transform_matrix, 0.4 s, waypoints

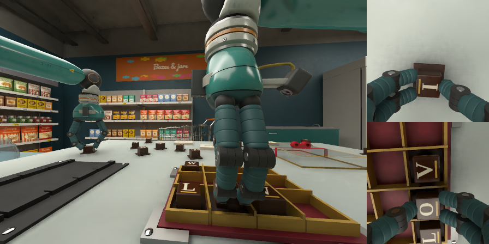R 334 32 41, -3 1 -100, -97 -25 2, 22, tips 0 -20 145, 12 20 146, -12 20 146. L 473 502 30, 0 1 -100, 67 -74 -1, 22, tips 0 20 145, 12 -19 146, -12 -19 146. Base. Head 20 0. Camera 177 31 111, 94 35 0, 35 -94 0
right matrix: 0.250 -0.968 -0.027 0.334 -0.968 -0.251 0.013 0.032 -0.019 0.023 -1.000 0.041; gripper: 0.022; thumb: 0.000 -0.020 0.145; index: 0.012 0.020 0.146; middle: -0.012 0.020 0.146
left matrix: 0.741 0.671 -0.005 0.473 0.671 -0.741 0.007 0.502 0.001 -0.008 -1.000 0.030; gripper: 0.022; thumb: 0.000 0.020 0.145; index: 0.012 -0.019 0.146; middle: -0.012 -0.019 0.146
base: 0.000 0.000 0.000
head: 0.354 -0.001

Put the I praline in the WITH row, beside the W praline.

right matrix: 0.250 -0.968 -0.026 0.334 -0.968 -0.250 0.011 0.032 -0.017 0.023 -1.000 0.040; gripper: 0.025; thumb: 0.000 -0.022 0.145; index: 0.012 0.022 0.146; middle: -0.012 0.022 0.146
left matrix: 0.735 0.678 -0.004 0.471 0.678 -0.735 0.006 0.493 0.001 -0.007 -1.000 0.060; gripper: 0.008; thumb: 0.000 0.004 0.139; index: 0.012 -0.006 0.142; middle: -0.012 -0.006 0.142
